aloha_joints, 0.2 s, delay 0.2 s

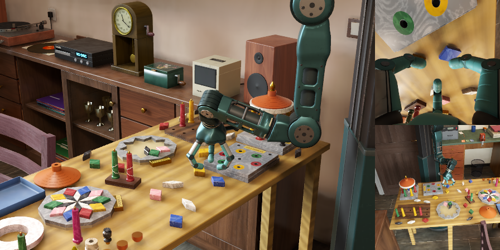R joints 8 -7 117 -41 -101 -107, 328 -106 889, 1 0 -100, 3 100 0, 48, tips 0 -32 137, 28 16 136, -28 16 137. Torso joints 774. Base. Camera 326 1380 1615, 4 -93 -37, -100 -5 0
[0.141, -0.125, 2.035, -0.709, -1.755, -1.866, 0.32, 0.000, -0.032, 0.137, 0.028, 0.016, 0.136, -0.028, 0.016, 0.137, 0.774, 0.000, 0.000, 0.000]

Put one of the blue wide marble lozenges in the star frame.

[0.054, -0.192, 2.031, -0.728, -1.851, -1.659, 0.32, 0.000, -0.032, 0.136, 0.027, 0.016, 0.136, -0.028, 0.016, 0.137, 0.774, 0.000, 0.000, 0.000]
